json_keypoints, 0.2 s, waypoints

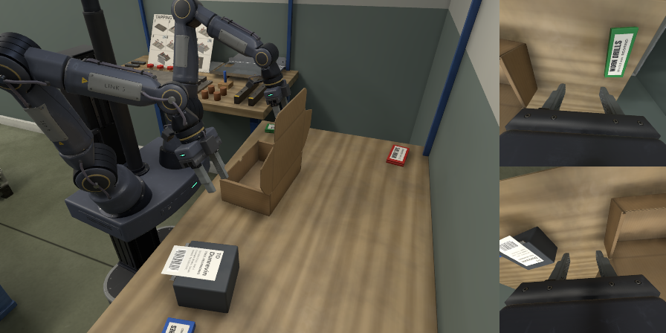R 422 -132 987, 42 1 -91, -2 100 0, 50. L 400 338 944, 30 2 -95, -10 100 -1, 66. Base. Camera 805 -650 1471, -40 72 -57, 88 47 -3
{"right": {"points": [371.4, -133.2, 1095.5, 422.5, -166.9, 986.5, 421.4, -97.0, 986.8]}, "left": {"points": [364.3, 335.3, 1058.9, 396.3, 380.9, 944.3, 404.5, 295.5, 944.7]}, "base": [0.0, 0.0, 0.000]}

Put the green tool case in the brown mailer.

{"right": {"points": [367.7, -140.4, 1098.0, 418.7, -174.8, 989.2, 417.7, -104.9, 989.1]}, "left": {"points": [345.9, 384.8, 1045.5, 361.0, 441.3, 928.5, 380.9, 339.4, 927.9]}, "base": [0.0, -0.1, 0.000]}
